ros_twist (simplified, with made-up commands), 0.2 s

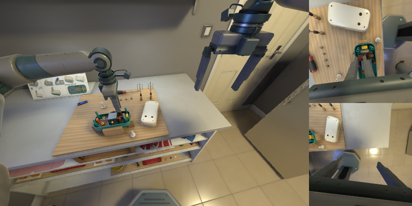R 451 -225 1194, 0 0 -100, 0 -100 0, 128. L 521 195 1005, 0 0 -100, -98 -20 0, 19. Base. Camera 138 0 1408, 73 0 -69, 0 -100 0

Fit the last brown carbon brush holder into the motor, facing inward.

right_twist: {linear: {x: 0.000, y: 0.000, z: 0.000}, angular: {x: 0.00, y: 0.00, z: 0.00}}
right_gripper: {position: 0.128}
left_twist: {linear: {x: -0.003, y: 0.003, z: -0.028}, angular: {x: 0.00, y: 0.00, z: 0.00}}
left_gripper: {position: 0.000}
cmd_vel: {linear: {x: 0.000, y: 0.000}, angular: {z: 0.00}}
